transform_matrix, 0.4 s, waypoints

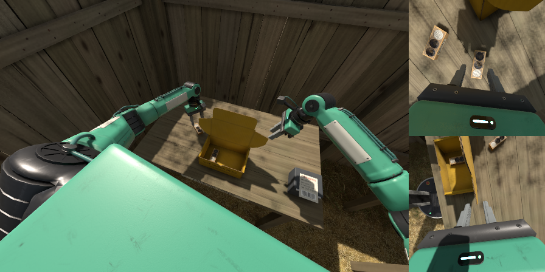R 623 -10 1033, -5 37 -93, 99 16 1, 30. L 642 393 863, -15 -22 -96, -83 55 0, 52. Base. Camera 120 39 1567, 51 30 -80, 51 -86 0
right matrix: -0.149 0.988 -0.049 0.623 0.915 0.156 0.371 -0.010 0.374 0.011 -0.927 1.033; gripper: 0.030
left matrix: -0.531 -0.834 -0.147 0.642 -0.804 0.551 -0.222 0.393 0.266 0.000 -0.964 0.863; gripper: 0.052
base: 0.000 0.000 0.000

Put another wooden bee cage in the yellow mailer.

right matrix: -0.148 0.988 -0.049 0.623 0.915 0.156 0.371 -0.010 0.374 0.010 -0.927 1.033
left matrix: -0.519 -0.843 -0.143 0.634 -0.815 0.538 -0.216 0.385 0.259 0.005 -0.966 0.818
